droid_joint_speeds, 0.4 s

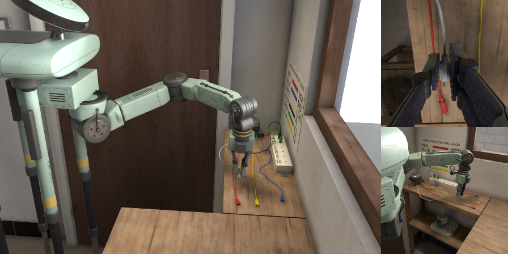R joints -48 102 86 94 -98 -97 40, 758 20 68, 0 9 -100, 100 5 1, 12. Torso joints 588. Base. Camera 777 -1150 769, -15 89 -42, 99 17 1

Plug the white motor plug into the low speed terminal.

[0.23, 0.23, 0.27, -0.25, 0.29, -0.24, 0.03, 1.00, 0.002, 0.000, 0.000, 0.000]
